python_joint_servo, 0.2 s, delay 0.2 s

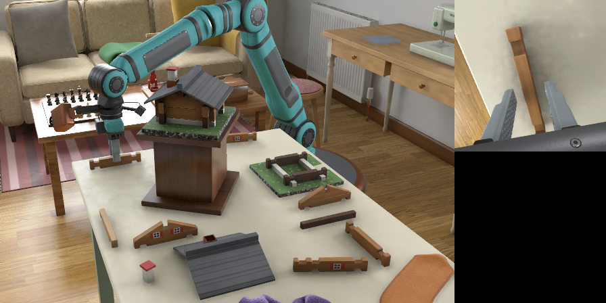R joints 26 25 82 0 73 21, 813 -364 35, 0 0 -100, 74 68 0, 36. Base. Camera 2043 437 713, -85 -31 -42, -35 94 0
arm.servo_j([0.452, 0.440, 1.424, 0.003, 1.275, 0.375])
arm.gripper.move(0.036)
base.move(0.000, 0.000, 0.000)

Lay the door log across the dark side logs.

arm.servo_j([0.452, 0.444, 1.443, 0.003, 1.250, 0.375])
